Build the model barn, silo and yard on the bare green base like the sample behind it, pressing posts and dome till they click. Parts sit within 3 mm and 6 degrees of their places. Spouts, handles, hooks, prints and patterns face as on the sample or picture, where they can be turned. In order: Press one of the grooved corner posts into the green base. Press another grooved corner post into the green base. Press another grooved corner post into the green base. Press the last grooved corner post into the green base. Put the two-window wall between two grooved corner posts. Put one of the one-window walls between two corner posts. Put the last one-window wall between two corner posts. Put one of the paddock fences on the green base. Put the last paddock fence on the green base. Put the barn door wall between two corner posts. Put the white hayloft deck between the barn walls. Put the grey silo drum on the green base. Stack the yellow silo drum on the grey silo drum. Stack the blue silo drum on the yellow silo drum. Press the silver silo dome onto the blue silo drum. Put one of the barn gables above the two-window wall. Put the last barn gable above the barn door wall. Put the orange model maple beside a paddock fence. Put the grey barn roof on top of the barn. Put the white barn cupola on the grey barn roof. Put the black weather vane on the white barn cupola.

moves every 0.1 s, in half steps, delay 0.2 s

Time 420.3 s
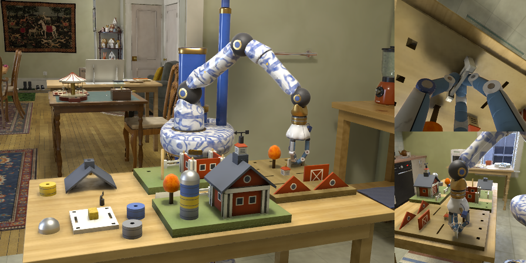C512 R604619670500600501533501405002t500491647i505506647m493506648e550509707

hold
R500496500
R500490500
R500476500
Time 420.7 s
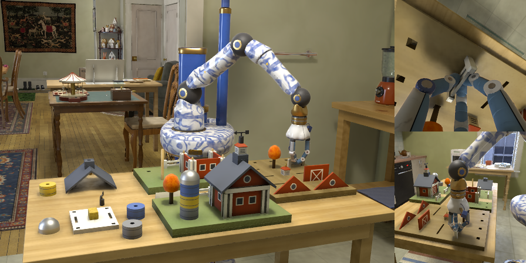C512 R604619670500600501533501405001t500492646i506506647m493507647e550509707

R500456500
R492430499
R482408499
R472398500
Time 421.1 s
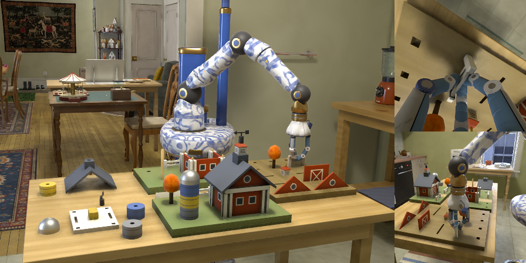C512 R604614670500600501533500405001t500492646i506506647m493507647e548506708

R462398498
R440416495500498502500
R418442496
R402472496498500502500
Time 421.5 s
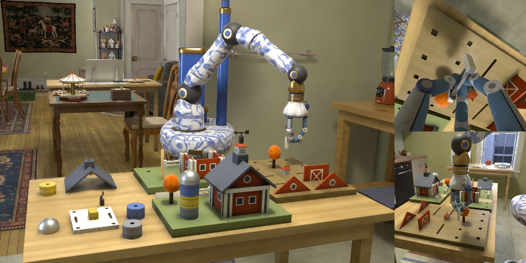C512 R598595670501600500533500406001t500492646i506506647m493507647e539497712

R392496494
R388510494
R388518494500498502500
R389528496498498502500
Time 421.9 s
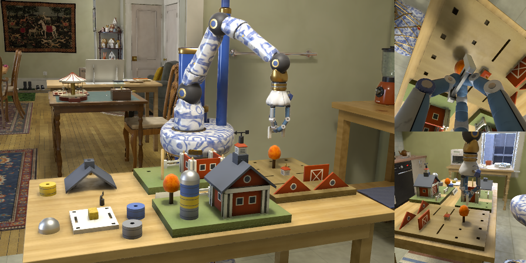C512 R579587669500600499533499406001t500492646i506506647m493507647e525488718

R393534496
R396540495
R396542495498498502500
R396542495
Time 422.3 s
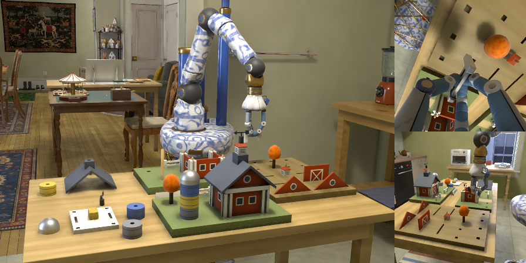C512 R556593668500600498534498406001t500492646i506506647m493507647e514483721

R396542495
R398542495
R402542496498500502500
R426542497
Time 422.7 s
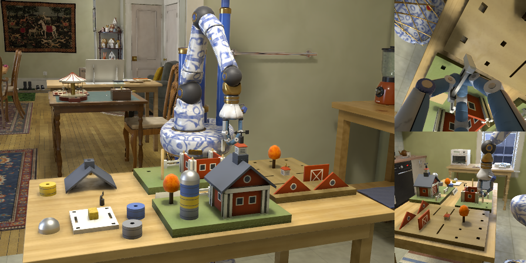C512 R535602667500600497535497406001t500492646i506506647m493507647e509482721

R454538499
R480524499
hold
hold
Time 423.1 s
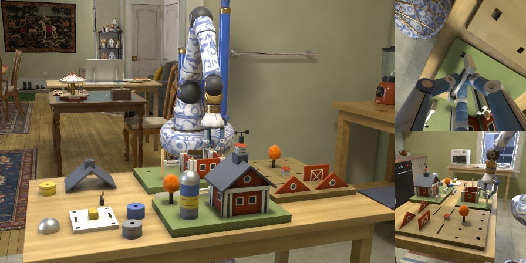C512 R519610667500600496535496406001t500492646i506506647m493507647e506483717

hold
hold
R500504500498502500500
R500510500498506500500
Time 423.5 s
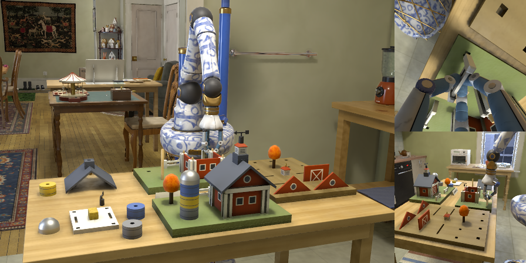C512 R518612667500600496535496406001t500492646i506506647m493507647e507483716

R500512502498508500500
R500512502498508500500
R500516502
R500518500
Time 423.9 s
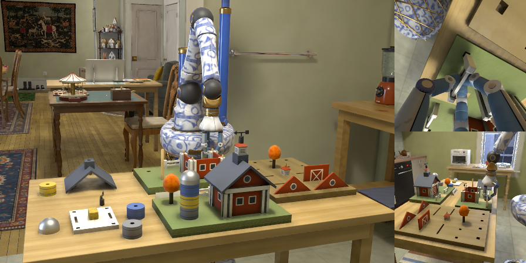C512 R518613667500600494531495405001t500492646i506506647m493507647e507484715

R500512500
hold
R500500500498500500500
hold
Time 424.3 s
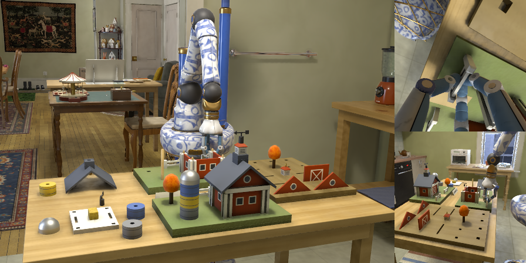C512 R518616667500600494530495405001t500492646i506506647m493507647e508485713

hold
R500506500
R500514500
R500518500
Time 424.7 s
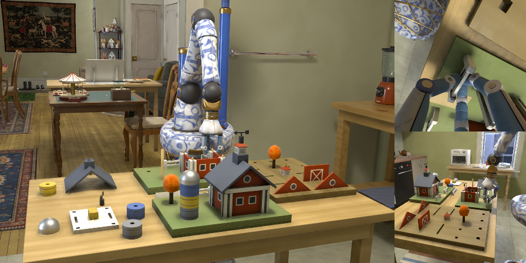C512 R518616667500600493530494405001t500493646i506506647m493507647e508485713

R500516500
hold
R500502500t500502499i499495497
Rt500503499i499492496
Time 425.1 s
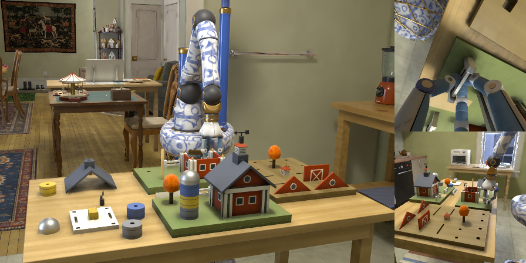C512 R518619667500600493530494405001t500493646i506506647m494507647e509486710

R500502500t500505499i498490495
Rt500508498i496487494
Rt500512496i494486494
Rt500500498i505496497m493504500
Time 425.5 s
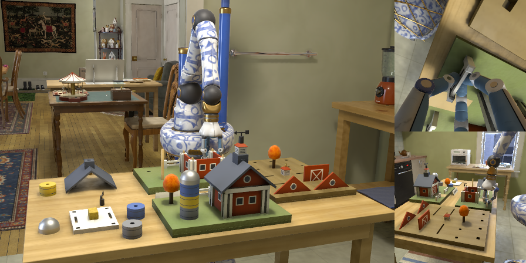C512 R518619667500600493530494405002t500490647i507505646m494506647e509486711

Rt500490496i512501499m491505499
Rm491505499
Rt500490496i511502498m489506500
Rt500491501i509507499m495503501
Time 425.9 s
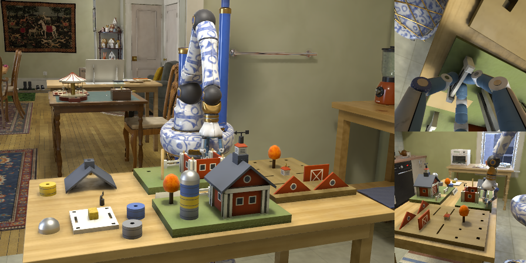C512 R518619667500600493530494405013t500485645i513505645m489509646e509486710

Rt500495503i506509500m499500501
Rt500499504i499504503
Rt500503502i496500503m500498501
Ri495497502m499499500
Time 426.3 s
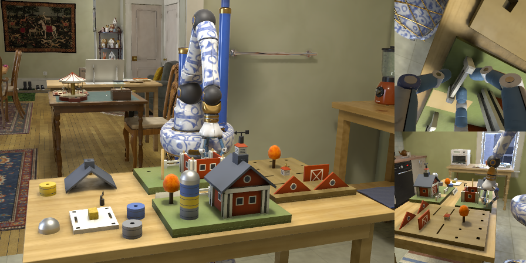C512 R518619667500600493530494405032t500475646i523513644m483513647e509486710

Rm499499500
hold
hold
R500480500
R500462500
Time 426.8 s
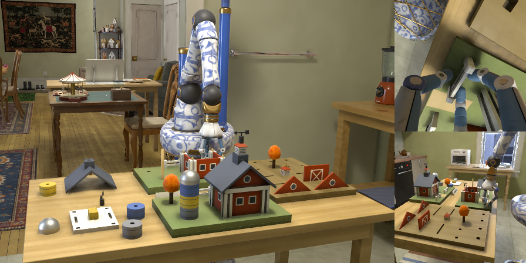C512 R518619667500600493530494405026t500478647i518511647m482511647e509486710

R500454500
R500458500
R500474498
R498490500
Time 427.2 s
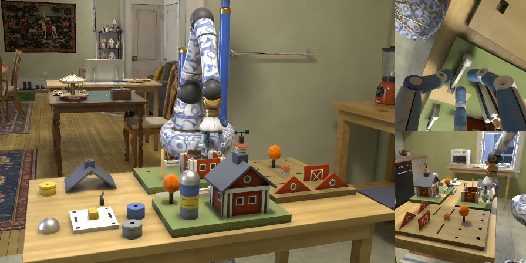C512 R518613667500600493530494405026t500478647i518510647m482511647e507484716

hold
R500500500
R500498500
R500490500e506490503
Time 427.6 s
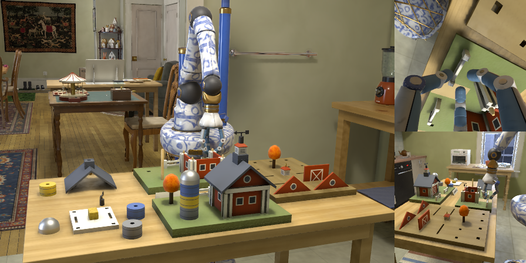C512 R518610667500600493530494405026t500478647i518510647m482511647e506482719

R500474500e506474503
R502458500e502460502
R500450500e497454506
R500450500e497454506
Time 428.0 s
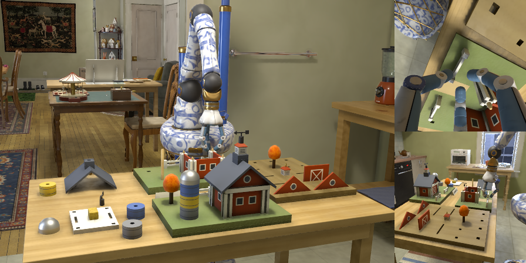C512 R518606667500600493530494405026t500478647i518510647m482511647e506480719

R500452500e497456504
R500456500e500456502
R500468500e503460492
R500484500e506472489
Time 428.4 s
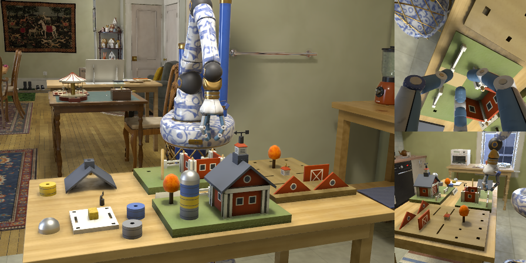C512 R518595667500600493530494405026t500478647i518510647m482511647e506471720

hold
hold
hold
hold
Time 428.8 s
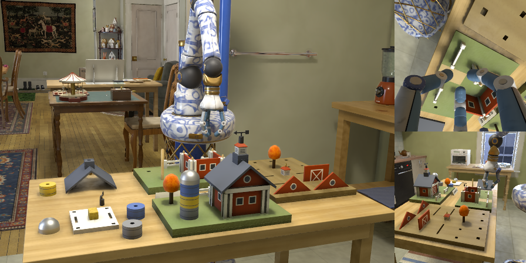C512 R518593667500600493530494405026t500478647i518510647m482511647e507465719

hold
B505501500
B515504500
B526506500
B534508500
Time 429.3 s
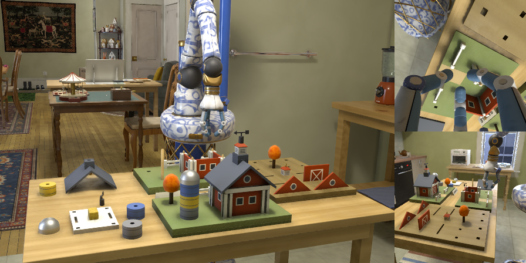C512 R518592667500600493530494405026t500478647i518510647m482511647e507465718

B537509500
B536509500
B530507500
B521505500
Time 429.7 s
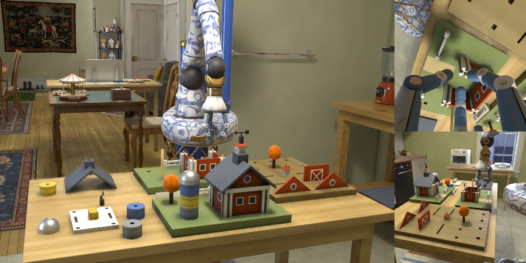C512 R521592654500600493530494405026t500478647i518510647m482511647e509465706

B510502500
R499498504
hold
hold
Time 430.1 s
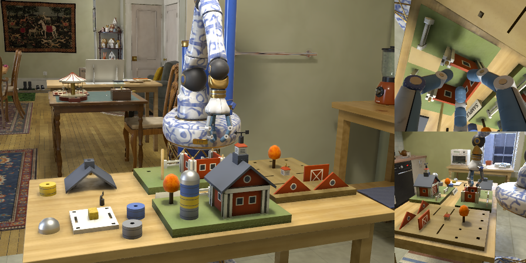C512 R523593644500600494530494405026t500478647i518510647m482511647e511465696

hold
R519494497t500499500i502501500m498501500
R542490492
R571498486502498500500
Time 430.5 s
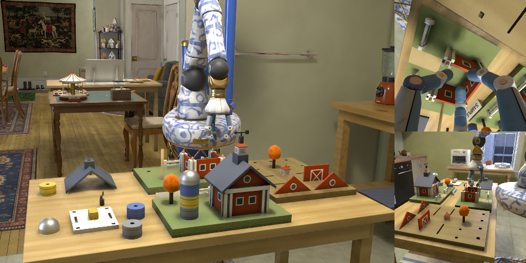C512 R523592644500600493530494405026t500478647i518510647m482511647e511465696

R594508481
R608514478502500498500t500499499
R610516480502500498500
R610516478502498498500
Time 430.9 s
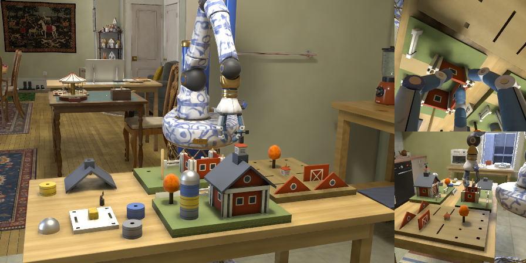C512 R536592642499600494530495405029t500478647i520511647m481512647e517467693

R612516478502498498500
R612514478502498498500
R610514480502498498500
R610514478
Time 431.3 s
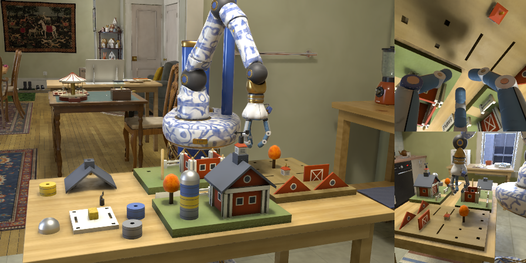C512 R559595637499600497531497405030t500477646i520511647m480512647e529474686

R610516478502500498500
R610516478
R608516478502498498500
R608514478
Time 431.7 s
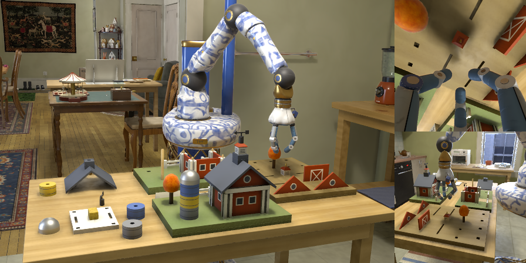C512 R582599632499600499531499405030t500477646i520511647m480512647e542484680

R602514479500498498500
R581518484
R554522490500500498500
R525514494
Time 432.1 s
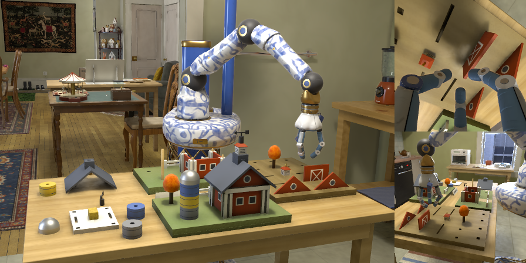C512 R604602628499600501532501405030t500477646i520511647m480512647e554498676

hold
R500500500
hold
R500502500
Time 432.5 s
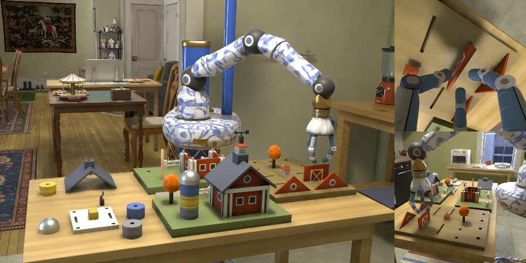C512 R612605626499600501532501405030t500477646i520511647m480512647e558505674

R502512498
R504526499
R504534501
R500534500
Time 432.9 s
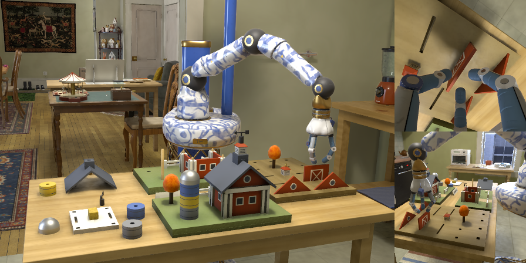C512 R612606626500600501532501405030t500477646i520511647m480512647e558506674

R498522500
hold
hold
hold
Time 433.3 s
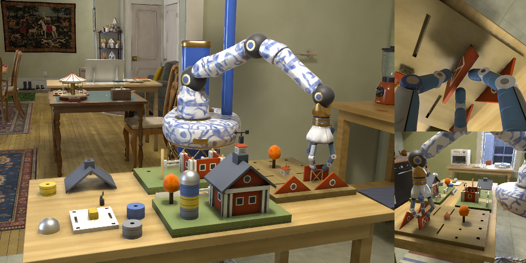C512 R612612626500600501532501405030t500477646i520511647m480512647e560509673

hold
Rt500508500i492495500m508495499
Rt500514501i491495501m509494501
Rt500514500i491495500m510494500
Ri492495499m508495499
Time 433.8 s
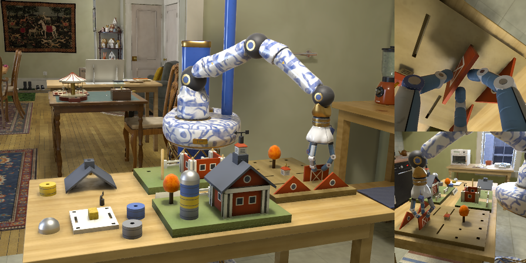C512 R612612626500600501532501405022t500481646i517510647m484510647e560509673

Rt500507499i492495498m508495498
Rt500509497i488492497m510492496
Rt500512495i488491496m512490494
Rt500515493i488488493m512488492
